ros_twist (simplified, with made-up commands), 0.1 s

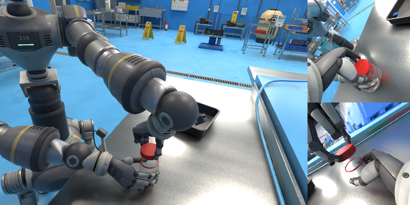R 670 279 38, -10 94 -32, 99 12 2, 48, tips 13 9 104, 17 69 105, 4 70 105, -11 70 102, -23 66 92. L 671 277 110, 0 -1 -100, 99 10 0, 50, tips 13 -11 104, 20 -76 107, 5 -70 106, -9 -36 47, -19 -35 43. Camera 1003 96 461, -77 42 -48, 44 89 7

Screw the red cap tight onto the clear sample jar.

right_twist: {linear: {x: -0.015, y: 0.098, z: 0.013}, angular: {x: 0.00, y: 0.00, z: 0.00}}
right_gripper: {position: 0.033}
right_thumb: {thumb_x: 0.000, thumb_y: 0.000, thumb_z: 0.000}
right_index: {index_x: 0.000, index_y: 0.000, index_z: 0.000}
right_middle: {middle_x: 0.000, middle_y: 0.000, middle_z: 0.000}
right_ring: {ring_x: 0.000, ring_y: 0.000, ring_z: 0.000}
right_little: {little_x: 0.000, little_y: 0.000, little_z: 0.000}
left_twist: {linear: {x: -0.019, y: 0.098, z: 0.015}, angular: {x: 0.00, y: 0.00, z: 0.00}}
left_gripper: {position: 0.035}
left_thumb: {thumb_x: 0.000, thumb_y: 0.000, thumb_z: 0.000}
left_index: {index_x: 0.000, index_y: 0.000, index_z: 0.000}
left_middle: {middle_x: 0.000, middle_y: 0.000, middle_z: 0.000}
left_ring: {ring_x: 0.000, ring_y: 0.000, ring_z: 0.000}
left_little: {little_x: 0.000, little_y: 0.000, little_z: 0.000}
